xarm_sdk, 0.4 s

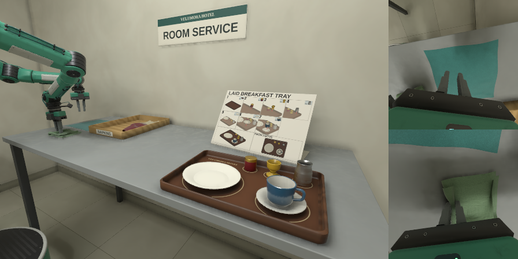R 485 18 14, 1 -7 -100, 19 -98 7, 12. L 700 124 106, -1 -1 -100, 94 -34 -1, 21. Base. Camera -118 -1288 335, 83 49 -25, 51 -86 0
right.set_servo_cartesian([485.0, 18.3, 13.7, 176.1, -0.1, 10.7])
right.set_gripper_position(91)
left.set_servo_cartesian([700.2, 123.9, 106.4, -179.7, 0.5, 70.2])
left.set_gripper_position(159)
base.move(0.0, 0.0, 0.0)

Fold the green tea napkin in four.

right.set_servo_cartesian([486.5, 11.6, 11.0, 176.0, -0.1, 10.8])
right.set_gripper_position(40)
left.set_servo_cartesian([700.4, 123.8, 106.3, -179.7, 0.5, 70.2])
